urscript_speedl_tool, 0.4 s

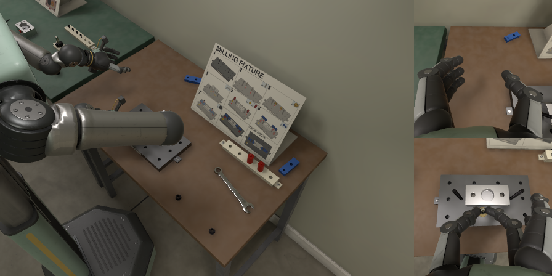R -279 1048 828, 49 76 42, 74 -10 -67, 7, tips 0 -13 145, 23 89 140, 0 11 147, -23 88 139. L -353 987 1100, 55 64 54, 67 4 -74, 72, tips 0 45 145, 23 -44 147, 0 -44 147, -23 -44 147. Base. Camera 1158, 0 81 59, 100 0 0

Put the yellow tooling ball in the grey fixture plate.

speedl(in_tool([-0.003, -0.215, 0.006, -0.02, 0.00, 0.10]), a=5) # right
rq_move(255) # right
set_thumb([0.000, 0.000, 0.000]) # right
set_index([0.000, 0.008, -0.004]) # right
set_middle([0.000, 0.002, 0.001]) # right
set_ring([0.000, 0.006, -0.002]) # right
speedl(in_tool([0.000, -0.002, 0.000, 0.00, 0.00, 0.00]), a=5) # left
rq_move(109) # left
set_thumb([0.000, 0.000, 0.000]) # left
set_index([0.000, 0.000, 0.000]) # left
set_middle([0.000, 0.000, 0.000]) # left
set_ring([0.000, 0.000, 0.000]) # left
set_base([0.000, 0.000, 0.000])
